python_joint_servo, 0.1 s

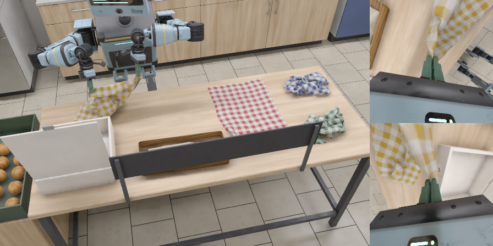R joints 130 48 -76 112 87 -102 -47, 516 -230 223, 31 -4 -95, 90 35 27, 2. L joints 142 24 -85 116 96 -86 19, 435 24 224, 29 -14 -95, -93 -28 -24, 2. Torso joints 364. Base. Camera 1986 21 1386, -69 11 -71, 19 98 -3
right.servo_j([2.267, 0.833, -1.326, 1.953, 1.515, -1.772, -0.822])
right.gripper.move(0.002)
left.servo_j([2.470, 0.420, -1.492, 2.026, 1.674, -1.499, 0.333])
left.gripper.move(0.002)
torso.move(0.364)
base.move(0.000, 0.000, 0.000)

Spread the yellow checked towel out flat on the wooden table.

right.servo_j([2.303, 0.824, -1.284, 1.957, 1.544, -1.793, -0.739])
right.gripper.move(0.000)
left.servo_j([2.513, 0.448, -1.467, 2.009, 1.690, -1.554, 0.243])
left.gripper.move(0.000)
